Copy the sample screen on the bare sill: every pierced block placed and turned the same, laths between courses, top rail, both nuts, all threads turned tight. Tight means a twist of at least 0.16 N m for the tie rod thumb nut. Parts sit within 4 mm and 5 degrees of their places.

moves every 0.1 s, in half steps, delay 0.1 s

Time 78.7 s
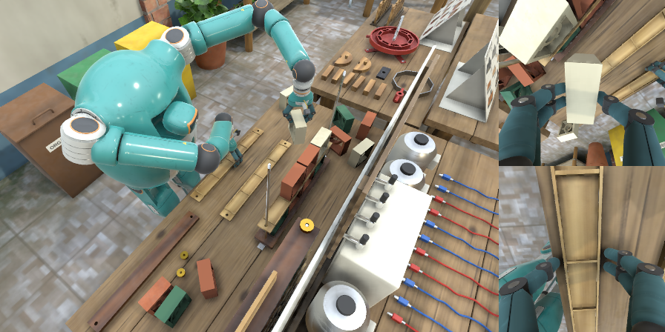C553 R467755452503600499582497442065t500458645i512541646m488541647e457669384 L539693452503599510403506478038t500528645i512473647m488473646e504623515

L469410419502420498500
L468420409502418498500
L464436399502416500500
L463450391502414500500
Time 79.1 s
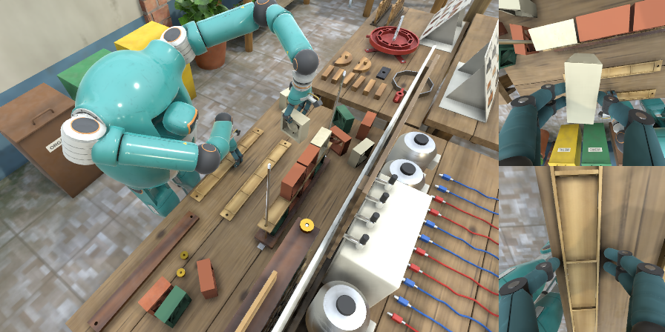C553 R467755452503600499582497442065t500458645i512541646m488541647e458669384 L532674434498599512432507427038t500528645i512473647m488473646e507615501

L464466385502412500500e499478396
L462478378502410500500e493482391
L462486376502412500500e487490393
L462498376502412500500e483500392
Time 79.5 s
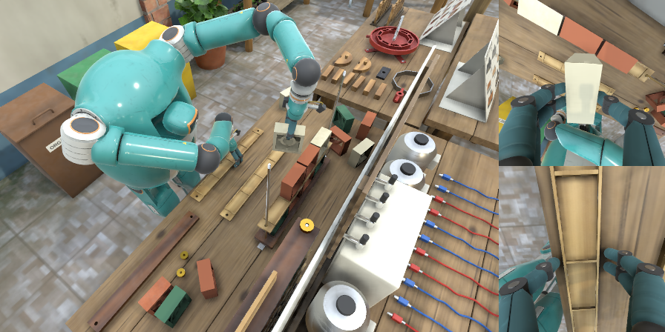C553 R467755452503600499582497442065t500458645i512541646m488541647e457669384 L524668412491599510482508402038t500528645i512473647m488473646e507611479

L466504379502412500500e477504398
L468512381500412500500e470512399
L473520387500418500500e468520407
L480526402500426500500e467522417
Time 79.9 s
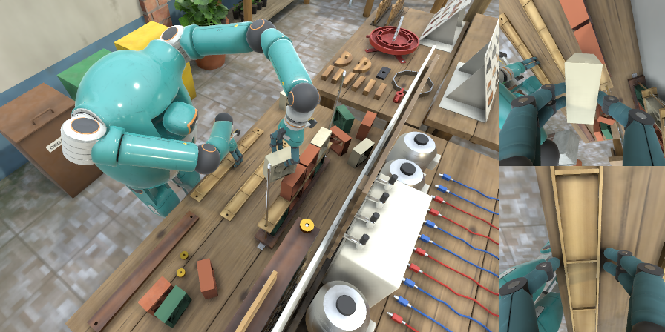C553 R467755452503600499582497442065t500458645i512541646m488541647e457669384 L516669383485599502552510415038t500528645i512473647m488473646e502612456

L492542433500446502500e477530442
L503548460498464500500
L509552485498480500500
L506554497500490500500
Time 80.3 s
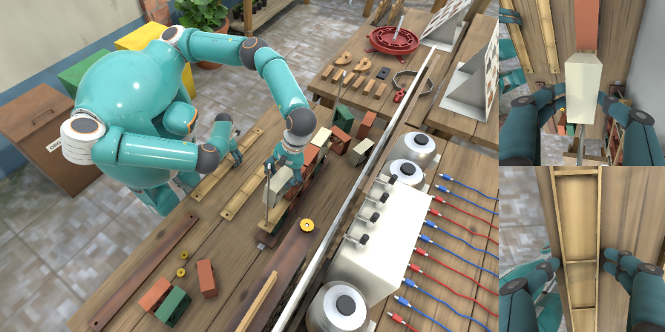C553 R467755452503600499582497442065t500458645i512541646m488541647e457669384 L514679369484599497579510439038t500528645i512473646m488473646e497618442

L504550500
L502546500
L502546500500500500500
L502542500
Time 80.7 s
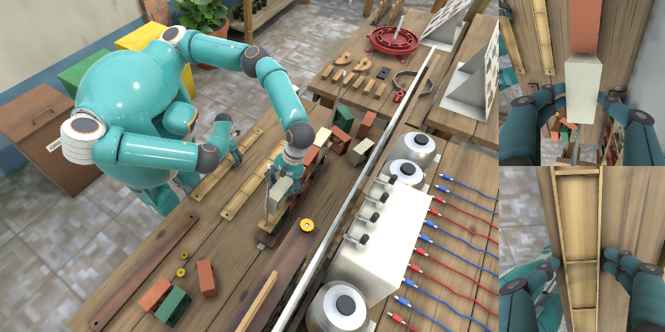C553 R467755452503600499582497442065t500458645i512541646m488541647e457669384 L515689369484599497580511441038t500528645i512473646m488473646e497624441

L502538502
L500532500
L498518500
L500504500
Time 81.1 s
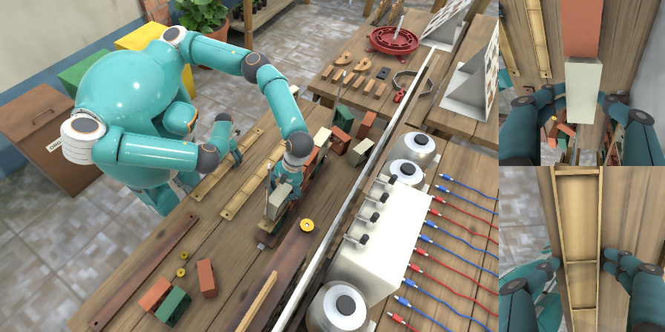C553 R467755452503600499582497442065t500458645i512541646m488541647e457669384 L515698369484599496580511442038t500528645i512473647m488473646e498629441

hold
hold
L500502500
L498508500500498502500
L498510500
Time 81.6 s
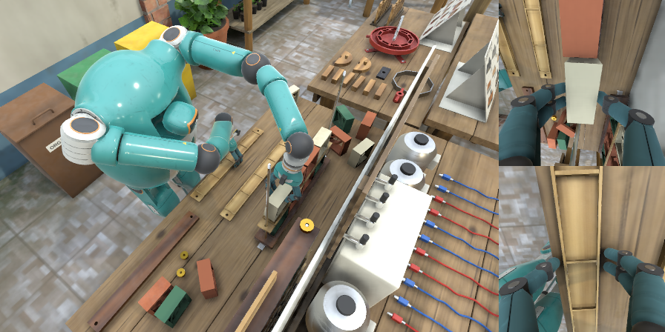C553 R467755452503600499582497442065t500458645i512541646m488541647e457669384 L516699369484599496580511442038t500528645i512473647m488473646e498630441

L500506500
L506502502
L508500503
L504502502498498496500
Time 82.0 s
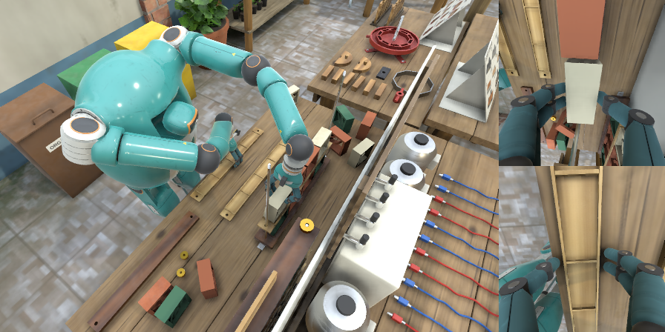C553 R467755452503600499582497442065t500458645i512541646m488541647e457669384 L516700369483599496581511442038t500528645i512473647m488473646e498631440

L496504502499498492500
L490506503499500488500
L486506501497500488500
L490504501
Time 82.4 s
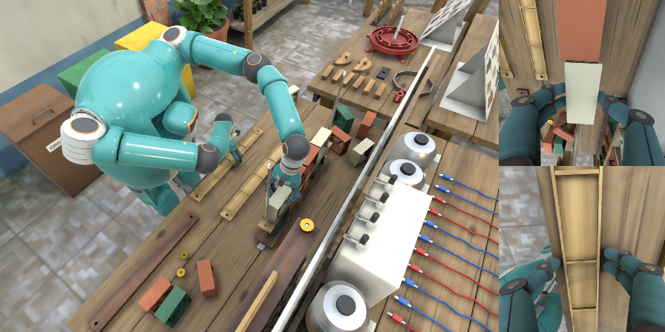C553 R467755452503600499582497442065t500458645i512541646m488541647e457669384 L515702370489599495582506443038t500528645i512473646m488473646e499630443

hold
L498502500500500500500
hold
hold
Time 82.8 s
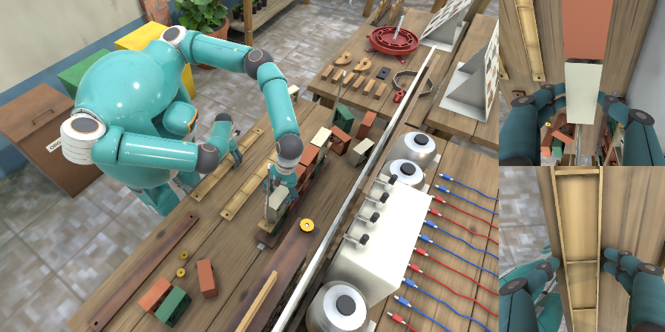C553 R467755452503600499582497442065t500458645i512541646m488541647e457669384 L514702370492600494582503443038t500528645i512473646m488473646e500628444

R500500500t500504500i500496500m500496500 L500502500t500483495i500514496m500514496
R500502500t500512500i500488500m500488500 Lt500494499i500505499m500505499
Rt500506500i500496500m500496500 L500500500t500501500i500499500m500499500
R500502500t500502500i500498500m500498500 L500496500t500502500i500498500m500498500
R502502500t500503500i500497500m500497500 L500484500t500503500i500497500m500497500
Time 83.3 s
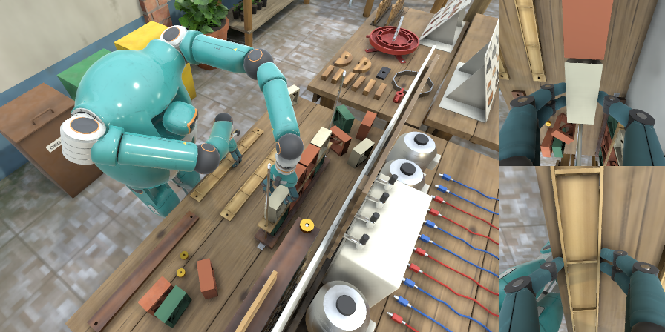C553 R467755452502600499582497442052t500465645i512535647m488535647e457669384 L514702370492600494582503443041t500530645i512471647m488471646e500628444

Rt500513498i500490499m500490499 L500472502t500503500i500496500m500496500
R500500500t500521495i500483497m500483497 L499470510500504500500t500503500
R500496500t500524493i500482496m500482496 L498476522500506500500
R500484498t500524493i500481496m500481496 L495474538500508500500
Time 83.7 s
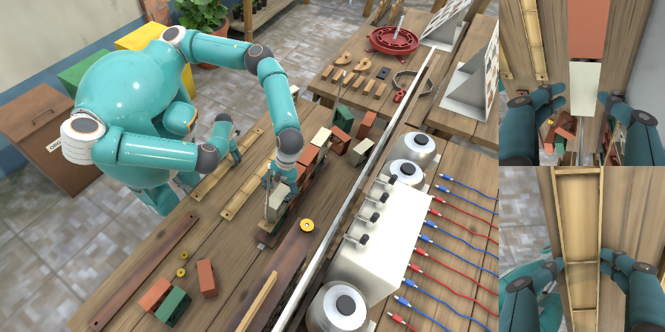C553 R467755452502600499582497442049t500467645i512533647m488533647e457669384 L514697371492600494581503441048t500533645i512468647m488468646e500626446

R501474494m500481495 L491466553500508500500t500501500i500499500m500499500
R498472476 L485460579500508500500
R494470449i500482496 L479460603500508500500
R491462419 L470472618502510502500e518454614
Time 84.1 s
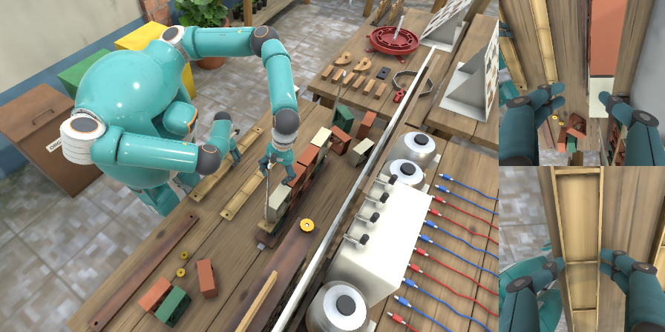C553 R467750449503600499582497442048t500467645i512533647m488532647e459667381 L512690385493600494578502437050t500534645i512467647m488467646e505618458

R489454397500500500500t500522494m500482496 L464488623502510502500e510464617
R488450383 L461502627502510502500t500501500e502476619
R488448379 L459506627502512502500
R484448376 L459510629502514502500
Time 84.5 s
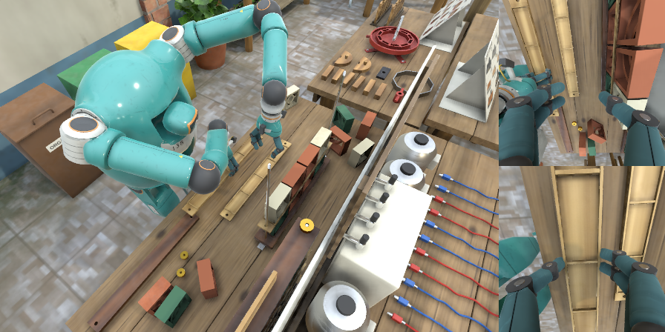C553 R465740426503600499582497442048t500467645i512533647m488532647e460659360 L504688412492600495573502431050t500534645i512467647m488467646e507610484

R484448376 L459512627502514502500
R485448374 L460512621502510500500
R484450376 L465510609502508500500
R482448376 L473508586
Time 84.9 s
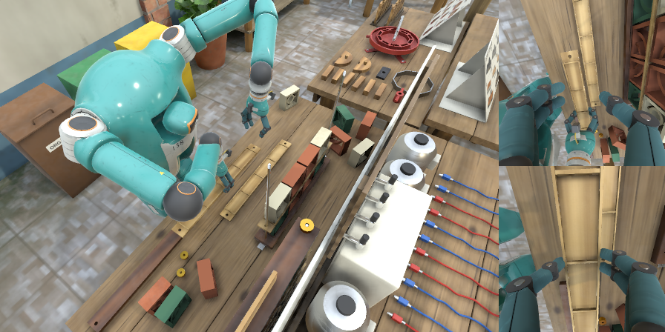C553 R462731403503600499582497442048t500467645i512533647m488532647e452647334 L497690435492600496567502426050t500535645i512467647m488467646e503609509

R478448378 L481504559502502502500
R474448377 L490502527
R470446379
R464444383 L500500500
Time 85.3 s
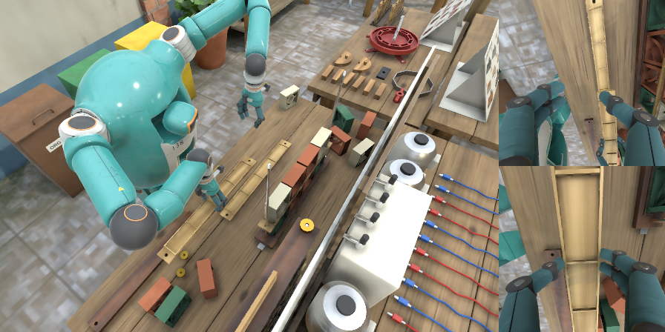C553 R457719377504600499582497442048t500467645i512533647m488532647e433633311 L493691449492600496565503424051t500535645i512467647m488467646e497610522

R459444386 L502500500500500500500
R459446392
R460450400 L500500500
R466462425
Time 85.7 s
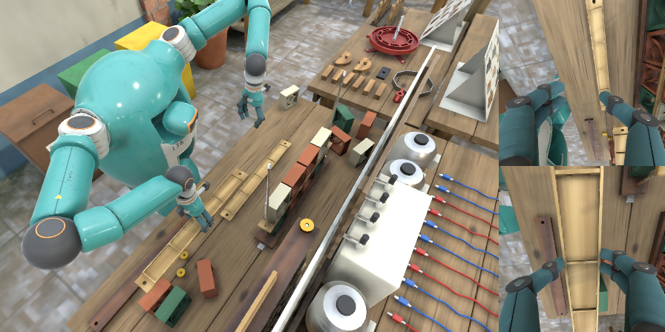C553 R448706349504600499582496442048t500467645i512533647m488532647e403621298 L493691449492600497565503424051t500535645i512467647m488467646e497610522

R478476450
R490488475
hold
R500498500
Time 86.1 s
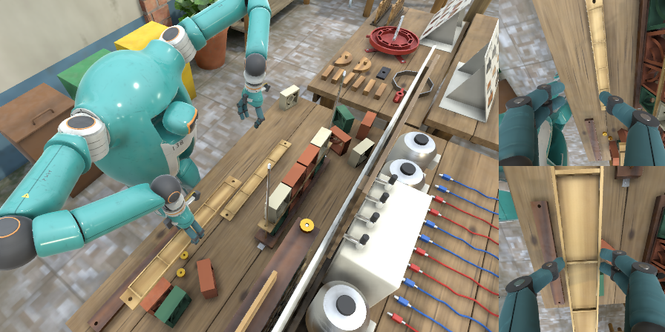C553 R444702340504600499582496442048t500467645i512533647m488532647e387617297 L493691449491600497565503424051t500535645i512467647m488467646e497610522

hold
hold
B500502498
B500506494
B501511490
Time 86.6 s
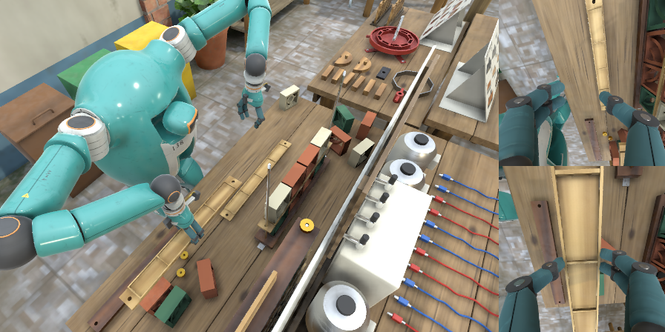C553 R443702340504600499581496442048t500467645i512533647m488532647e387617297 L493691448492600497565503424051t500535645i512467647m488467646e497610522

B502516487
B502520483
B502523479
B502526476
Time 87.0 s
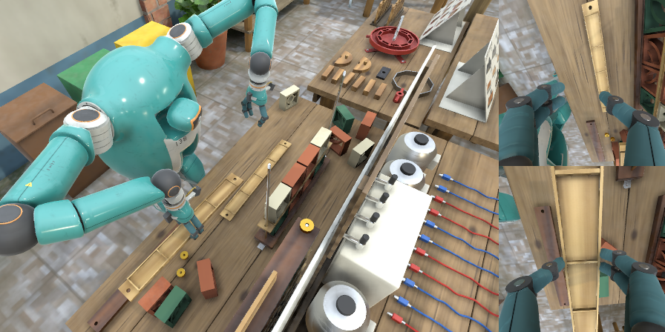C553 R443702345504600499579496439048t500467645i512533647m488532647e385617303 L497691451491600497561503421051t500535645i512467647m488467646e504610524

B503529474
B504533471
B504535469
B504536468
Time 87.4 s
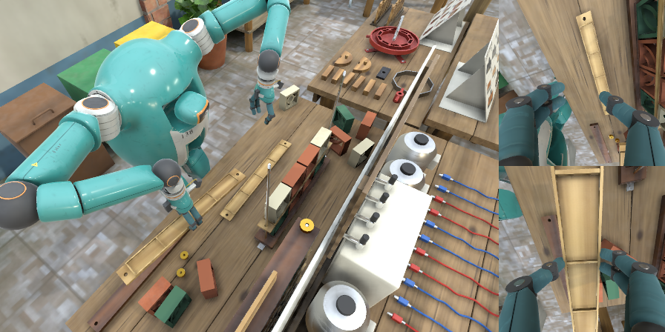C553 R442702353504600498573496432048t500467645i512533647m488532647e381617316 L505691454491600498555503416051t500535645i512467647m488467646e517610527

B504537467
B504538466
B504538466
B504537467
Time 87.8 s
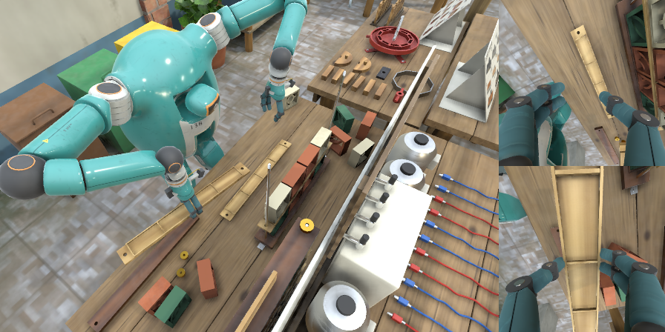C553 R442702362503600498567496426048t500467645i512533647m488532647e377617332 L513691458491600499547503412051t500535645i512467647m488467646e533610529

B504536467
B504535468
B503533471
B503531473
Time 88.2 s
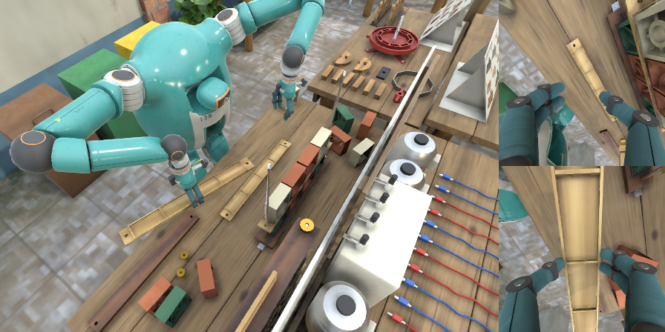C553 R443702372503600498560496420048t500467645i512533647m488532647e376617349 L523691460491600499538503408051t500535645i512467647m488467646e550610529

B503528475
B502524478
B502520482
B501516485
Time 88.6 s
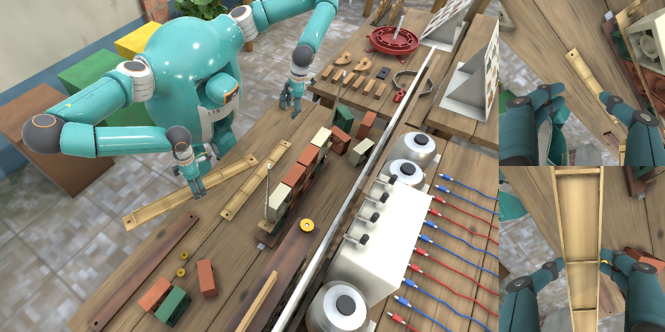C553 R445701381503600497553496415048t500467645i512533647m488532647e375617362 L532691462491600500531503405051t500535645i512467647m488467646e563610528

B501512489
B501508493
hold
hold
